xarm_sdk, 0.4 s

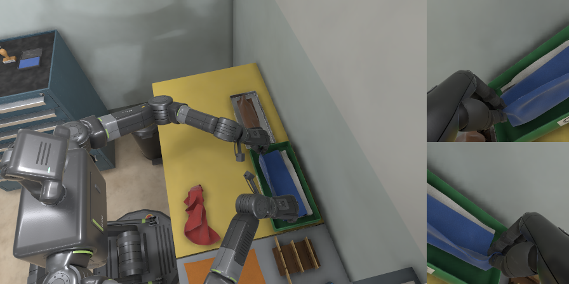R 679 -117 91, 14 0 -99, 99 -2 14, 0, tips 14 40 125, 22 50 126, 3 48 125, -12 47 122, -28 49 109. L 673 120 94, 13 0 -99, -99 1 -13, 0, tips 14 -43 125, 22 -52 126, 4 -50 126, -13 -47 122, -28 -49 109. Base. Camera 431 -357 1037, 7 51 -86, 97 -23 -6
right.set_servo_cartesian([679.2, -117.0, 90.6, 172.1, 0.0, 89.1])
right.set_gripper_position(0)
right.move_thumb(13.9, 40.5, 124.7)
right.move_index(21.6, 50.1, 125.6)
right.move_middle(3.4, 47.9, 125.4)
right.move_ring(-12.5, 46.8, 122.0)
right.move_little(-27.8, 48.9, 109.4)
left.set_servo_cartesian([673.2, 119.8, 93.7, -172.2, -0.1, -90.8])
left.set_gripper_position(0)
left.move_thumb(14.2, -42.6, 125.5)
left.move_index(22.4, -51.5, 126.0)
left.move_middle(3.9, -50.1, 125.9)
left.move_ring(-12.8, -46.7, 121.7)
left.move_little(-27.6, -48.6, 109.4)
base.move(0.0, 0.0, 0.0)

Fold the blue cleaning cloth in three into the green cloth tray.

right.set_servo_cartesian([703.3, -116.5, 77.4, 172.8, -0.2, 89.1])
right.set_gripper_position(1)
right.move_thumb(17.1, 57.4, 118.9)
right.move_index(19.5, 40.1, 121.6)
right.move_middle(3.9, 44.0, 123.4)
right.move_ring(-12.5, 47.6, 122.0)
right.move_little(-27.8, 49.6, 109.4)
left.set_servo_cartesian([695.7, 119.9, 79.6, -172.7, -0.3, -90.8])
left.set_gripper_position(4)
left.move_thumb(16.6, -61.4, 118.5)
left.move_index(19.8, -39.1, 120.9)
left.move_middle(3.9, -44.6, 122.9)
left.move_little(-27.0, -48.9, 109.3)
